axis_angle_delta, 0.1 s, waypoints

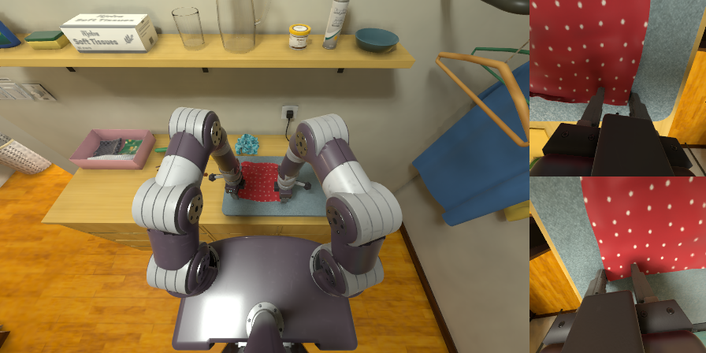R 381 -85 928, 3 0 -100, 100 0 3, 46. L 402 130 928, 3 0 -100, -97 23 -3, 46. Base. Head 0 57. Camera 12 0 1675, 54 0 -84, 0 -100 0

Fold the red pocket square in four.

right position: 0.0 0.0 -0.5
left position: 0.0 0.0 -0.5; rotation: 0.08 0.63 0.77 0.6
base: 0.0 0.0 0.0
head: 0.1 -0.2
